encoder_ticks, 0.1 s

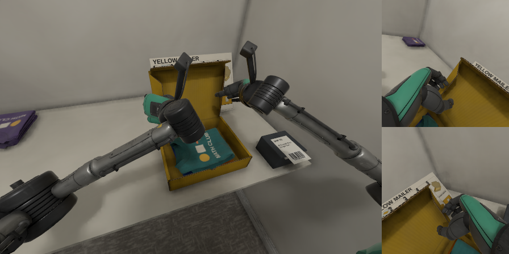R joints 48 54 -36 127 19 -78 125, 582 -198 230, 67 48 -56, 57 -82 -2, 36, tips 15 21 125, 21 71 125, 4 73 126, -12 73 122, -27 75 109. L joints 62 13 -63 114 -14 -113 142, 545 -1 232, 82 -32 -48, -35 -94 2, 36, tips 15 -21 125, 21 -72 125, 4 -72 125, -12 -73 122, -28 -74 110. Torso joints 223. Base. Head -9 34. Camera 152 -13 478, 72 -12 -68, -15 -99 2
2594,2667,1637,3492,2266,1155,3476,36,15,21,125,21,71,125,4,73,126,-12,73,122,-27,75,109,2751,2193,1328,3349,1887,757,3664,36,15,-21,125,21,-72,125,4,-72,125,-12,-73,122,-28,-74,110,223,0,0,2048,1951,2440

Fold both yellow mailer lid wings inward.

2595,2665,1636,3491,2267,1155,3474,35,15,21,125,21,69,125,4,73,126,-12,73,122,-27,75,109,2751,2193,1329,3348,1888,759,3663,36,15,-22,125,21,-72,125,4,-73,125,-12,-73,121,-27,-75,110,222,0,0,2048,1951,2440
